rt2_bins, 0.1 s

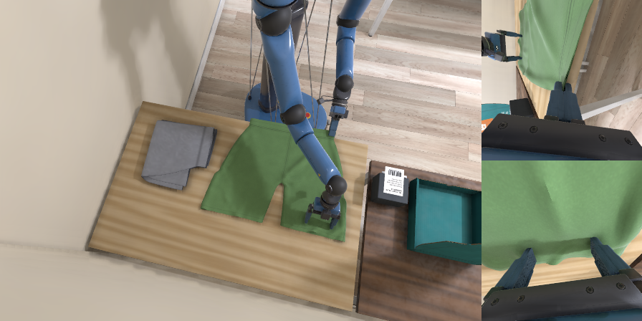R 686 -337 20, 34 -33 -88, 70 72 0, 93. L 390 -53 13, 62 -60 -50, -36 35 -86, 3. Base. Camera 679 -680 1280, -29 15 -94, 51 86 -2

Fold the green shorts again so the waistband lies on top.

0 129 129 128 128 128 128 3 128 128 128 128 128 128 247 128 128 128
